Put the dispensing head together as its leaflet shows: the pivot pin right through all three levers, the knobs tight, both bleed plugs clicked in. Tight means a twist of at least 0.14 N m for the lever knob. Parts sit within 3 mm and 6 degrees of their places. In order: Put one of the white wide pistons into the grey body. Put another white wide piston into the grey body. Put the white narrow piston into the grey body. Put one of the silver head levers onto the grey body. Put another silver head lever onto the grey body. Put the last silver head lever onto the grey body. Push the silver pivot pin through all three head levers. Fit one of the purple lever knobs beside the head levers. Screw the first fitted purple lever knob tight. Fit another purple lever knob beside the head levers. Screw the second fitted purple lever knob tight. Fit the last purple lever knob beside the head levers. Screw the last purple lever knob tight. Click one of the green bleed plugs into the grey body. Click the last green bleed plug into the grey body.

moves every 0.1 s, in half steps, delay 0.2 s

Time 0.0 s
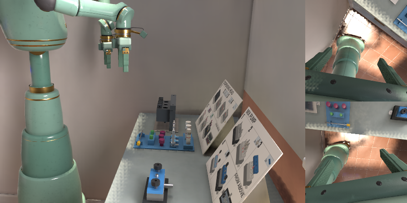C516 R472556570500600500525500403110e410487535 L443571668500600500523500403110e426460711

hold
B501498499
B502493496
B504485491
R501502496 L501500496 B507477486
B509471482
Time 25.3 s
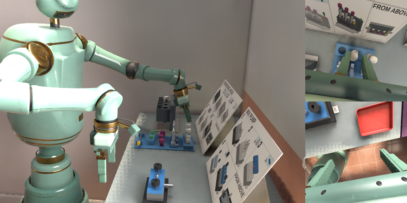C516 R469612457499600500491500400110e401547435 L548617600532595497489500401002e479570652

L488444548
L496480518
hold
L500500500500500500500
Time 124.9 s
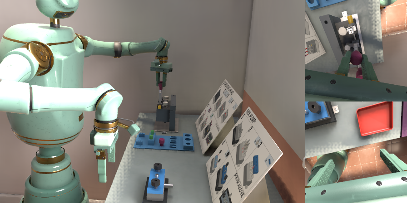C516 R469612457499600500491500400110e401547435 L516597662500600500429500570026e453553697

L499500501501618499500
L499500501501620499500
L500500500501620499500
L500500500500618500500
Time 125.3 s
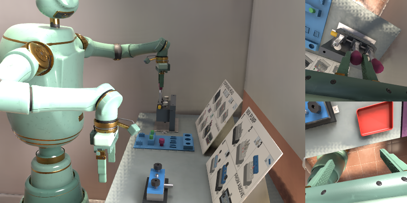C516 R469612457499600500491500400110e401547435 L516597662500600500510500599026e453556696

L500500500500610500500
L500500500500570500500
L499500501500518500510
L499500501500454500500
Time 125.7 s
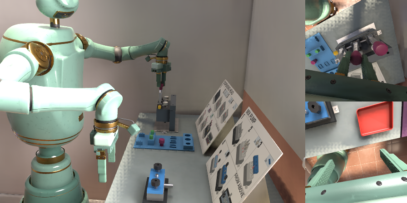C516 R469612457499600500491500400110e401547435 L516597662500600500580500560026e454560694

L500500500500406500500
L500500500500386500500
L500500500500382500500
L499498501500384500500
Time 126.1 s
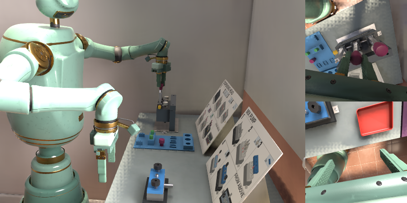C516 R469612457499600500491500400110e401547435 L516597662500600500548500588036e454557695

L499498501500384500500
L500498500500384500500
L500498500500384500500
L500500500500382500500
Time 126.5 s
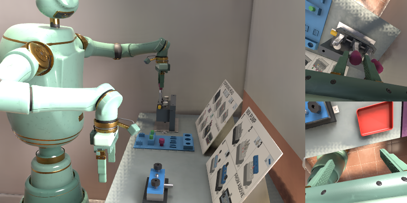C516 R469612457499600500491500400110e401547435 L516597663500600500463500593036e453553697

L499500499500384500500
L499498499500382500500
L499498501500382500500
L499498501499384501500
